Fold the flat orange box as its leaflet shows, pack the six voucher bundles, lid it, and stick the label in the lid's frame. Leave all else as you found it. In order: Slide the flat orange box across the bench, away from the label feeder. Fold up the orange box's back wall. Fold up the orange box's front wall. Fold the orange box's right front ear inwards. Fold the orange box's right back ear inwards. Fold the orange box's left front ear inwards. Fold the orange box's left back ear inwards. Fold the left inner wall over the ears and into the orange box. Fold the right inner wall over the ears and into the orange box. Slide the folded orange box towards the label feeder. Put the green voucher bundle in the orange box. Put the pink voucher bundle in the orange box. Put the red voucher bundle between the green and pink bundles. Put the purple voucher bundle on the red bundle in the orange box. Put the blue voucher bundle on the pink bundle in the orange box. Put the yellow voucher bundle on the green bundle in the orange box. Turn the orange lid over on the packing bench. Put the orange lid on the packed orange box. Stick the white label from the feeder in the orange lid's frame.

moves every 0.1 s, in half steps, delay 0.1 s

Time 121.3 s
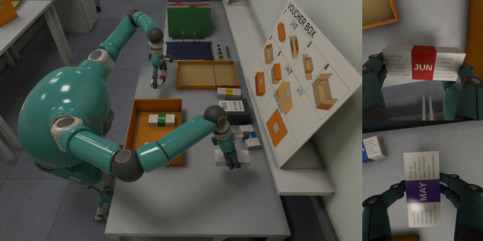C545 R544687386538592498495500400049t500467645i512533646m488533646e458644348 L468686512501600500469501405120t500570647i512433647m488434647e438637579

R387494498499496503500 L507490380498558501500
R386500496 L511498378498558501500e585486399
R385500497501498502500 L511500378500560500500e576486391
R385498497501498502500 L511498378499562498500e566494387
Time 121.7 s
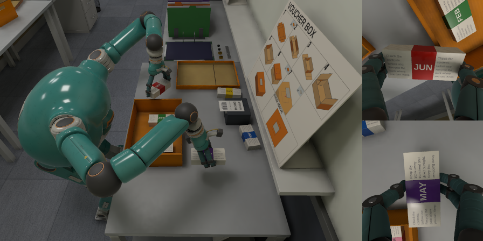C545 R521684385538592498496500400049t500467645i512533646m488533646e444641336 L469683486500600500433500426120t500570646i512433647m488434647e458633560

R386498499 L511498378497562499500e557502384
R386498499499498503500 L512500377497560499500e547506383
R388498499 L511502382499558498500e534506382
R393500499501498502500 L510500388499556498500e522506389
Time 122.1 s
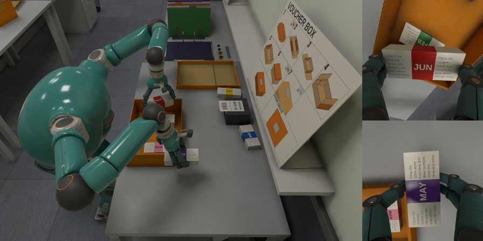C545 R496684385538592499498500400049t500467645i512533646m488533646e428640327 L472683460500600500407500463120t500570646i512433647m488434647e471633534

R409500498 L509500405497548499500
R437498497501498502500 L508498434497534499500
R465498501 L505500464499520498500
R487500501499498503500
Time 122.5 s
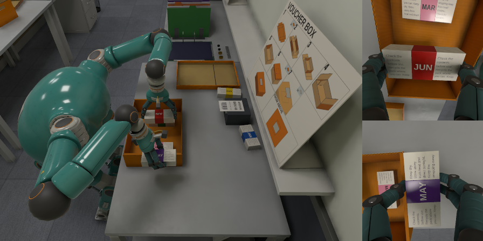C545 R477683384539592500499500400049t500467645i512533646m488533646e415641322 L473683439500600500400500498120t500570646i512433647m488434647e475635514

hold
L501498502
hold
L500506500
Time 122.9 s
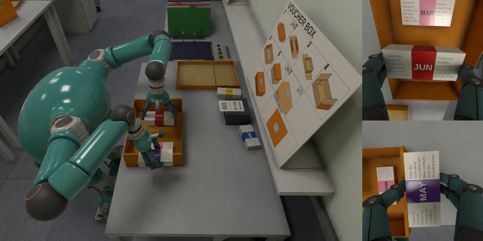C545 R475683384538593500500500400049t500467645i512533646m488533646e414641322 L474683438501600500400501501120t500570646i512433647m488434647e475635512

L500520500
L500542500t500465505m500533502
L500564500
L499578503
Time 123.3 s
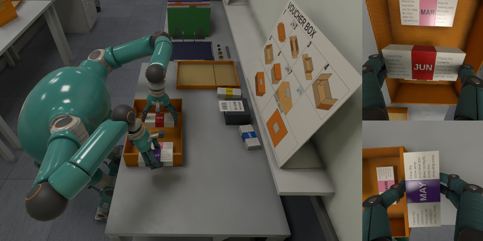C545 R475683384538593500500500400049t500467645i512533646m488533646e414641322 L474688437501600500400501501120t500571646i512433647m488434647e475637512

L498580501e511538503
L498570501e508532502
L498556501e507530500
L500538500e504520500
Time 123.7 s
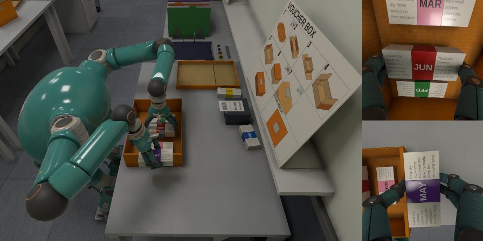C545 R475684384538593500500500400049t500467645i512533646m488533646e414641322 L474704438500600500400500501120t500570646i512433647m488434647e478645512

L500522500e503512501
L500512500e501504502
hold
R500500500
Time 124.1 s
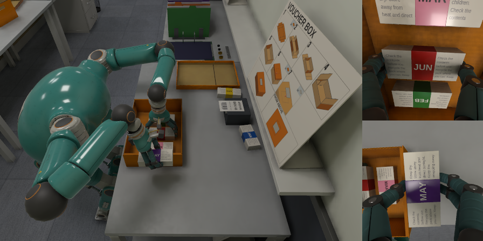C545 R475683384538593500500500400049t500467645i512533646m488533646e414640322 L474709438502600500400502501120t500570646i512433647m488433646e478648512

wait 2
Lt500483504i500515503m500517503
L501504502t500501500i500500501m500500501
L501492502t500501500i500499500m500499500
L501474502t500502500i500498500m500498500
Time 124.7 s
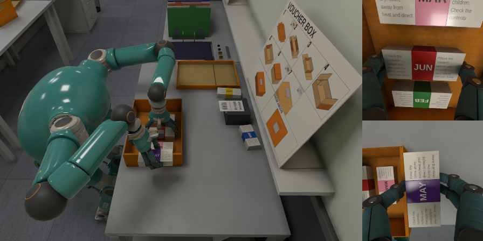C545 R475683384538593500500500400049t500467645i512533646m488533646e414640322 L474709438501600500400501501124t500573646i512431647m488432646e478648512

L500438500t500502500i500497500m500497500
L501410502t500506497i500491498m500490498
R499498506 L509400511498494501500t500504498i500493498m500492498
R499500513 L525410525497486499500
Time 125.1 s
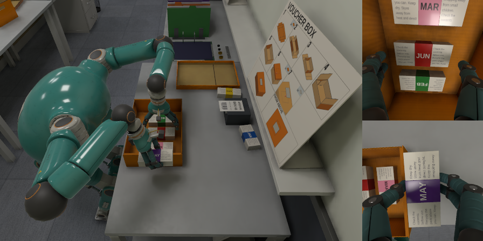C545 R475683384538593500500500400049t500467645i512533646m488533646e414640322 L474698438501600500400501501126t500576645i512427646m488427646e477642513

R500500523 L547440548495474496500t500501500
R501500532 L568468571493462493500e487484577
R499498540 L582488585491454489500e484492591
R499498543 L588496591489450490500
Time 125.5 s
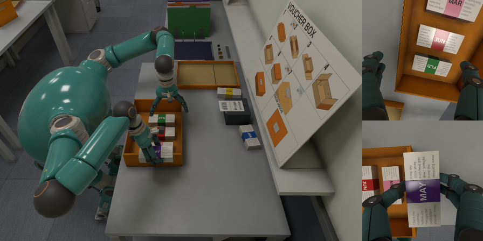C545 R475684390538593500500500400049t500467645i512533646m488533646e419640323 L485683450505600495402504478126t500579644i512423645m488422644e474636524

R499498543 L589500593489450490500
R501500542501500502500 L589502593489450490500
R501500542 L589500593491448489500
R499500543e542484530 L589500593491448489500
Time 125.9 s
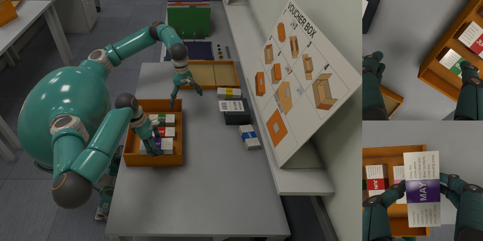C545 R475683399537593500499500400049t500467645i512533646m488533646e429638328 L505683469515598490418507443126t500579644i512423645m488422644e470638542

R499500543 L589500593491450489500
R499498543 L589502593489450490500e479506542
R501500542 L589500593489450490500
R501500542 L588498591490450488500
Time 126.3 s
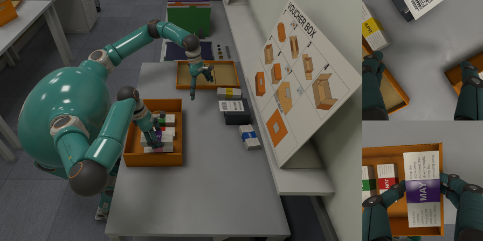C545 R475683408538593500500500400049t500467645i512533646m488533646e438635334 L524683489525596490445506416126t500579644i512423645m488422644e466640553

R500498545 L589502588491450489500
R500498549 L588508584491452489500
R501500561 L587524563492462491500
R501502573 L582544536496472493500
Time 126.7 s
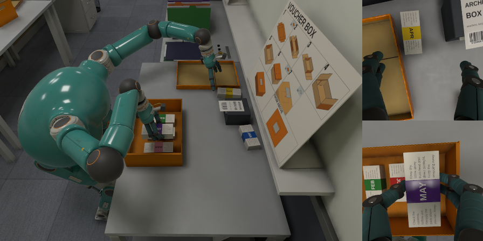C545 R475683417538593500499500400049t500467645i512533646m488533646e448633342 L541684505534594493475502403126t500579644i512423645m488422644e465643556

R501512580t500532489m500472491e557484580 L574560508500484496500
R500528575e550490580 L559562489
R500550552 L537546484
R499566529 L519528488
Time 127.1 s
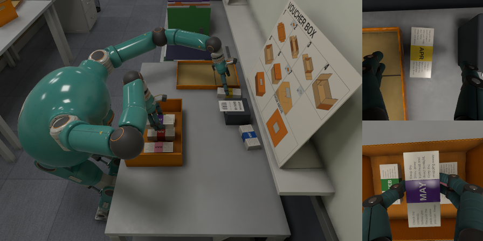C545 R476686433538593500499500400049t500467645i512533646m488533646e460630359 L557694509537593496488500401126t500579644i512423645m488422644e471649548

R497566511
R499558503
R500538500 L500500500
R499522498
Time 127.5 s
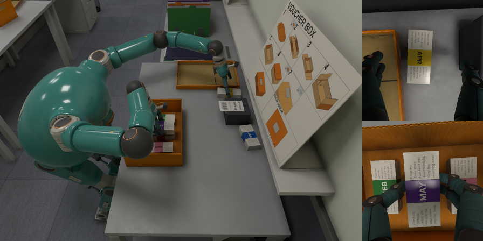C545 R476700437538593500500500400049t500467645i512533646m488533646e465637364 L559698508537593496488501401126t500579644i512423645m488422644e472651546

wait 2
R500500500
hold
R500502500498500501500t500525493i500479495m500479495
R500500500t500509499i500493499m500493499
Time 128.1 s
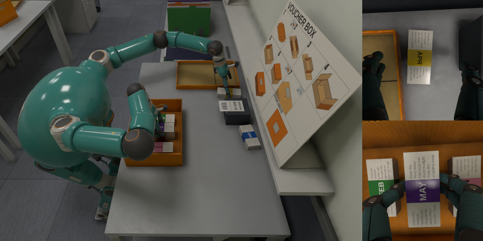C545 R476703437538593500500500400049t500467645i512532646m488533646e466639364 L559698508537593496488501401126t500579644i512423645m488422644e472651546

R500496500t500499500i500501500m500501500
R500488500t500498500i500502500m500502500
R500472500t500497500i500503500m500503500
R503446501t500497500i500504500m500504500e485468491
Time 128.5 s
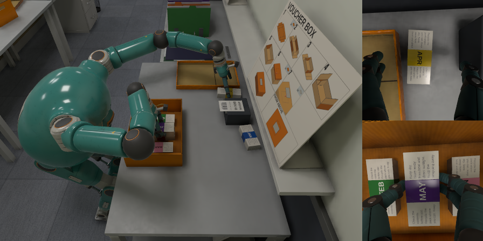C545 R476702437537593500500500400053t500464645i512534646m488534646e466638364 L560698508537593496488501401126t500579644i512423645m488422644e472651546

R512428500502500499500t500494500i500506500m500507500e478460491
R537430495502498496500m500505500
R565446490500496493500
R592468485499494491500i500502500
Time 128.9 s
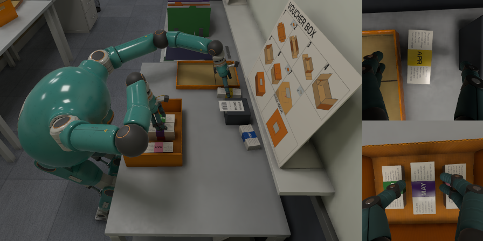C545 R479689437539592501500501400064t500459645i512540646m488540646e462632362 L559698508537593496488501401126t500579644i512423645m488422644e472651546

R611488485500494488500e498516482
R620498484501494487500e503520489
R621498483502492485500e505522492
R622498480502492485500e507522496
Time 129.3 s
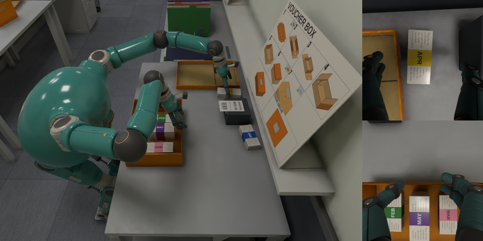C545 R501684434545589502505500400066t500458645i512541646m488541646e462635358 L559698508537593496488501401126t500579644i512423645m488422644e472651546

R623498482500492486500e511522503
R623498482500492486500e515520512
R621502483500494486500e517522515
R621510485501494487500e521528522
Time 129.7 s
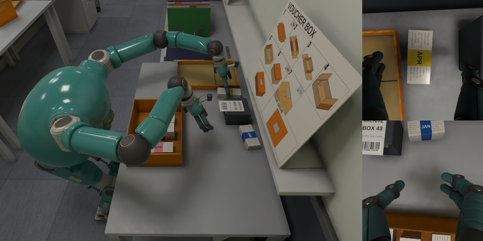C545 R527684429552585506511500401066t500458645i512541646m488541646e464639359 L559698508537593496488501401126t500579644i512423645m488422644e472651546

R615522491503496489500e525528532
R608538496
R596544499501498494500
R574542501
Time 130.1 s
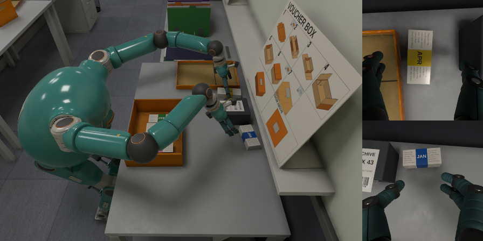C545 R552688427557582508513500401066t500458645i512541646m488541646e469645366 L559698508537593496488501401126t500579644i512423645m488422644e472651546

R546528502
R521514503
R508506502
hold
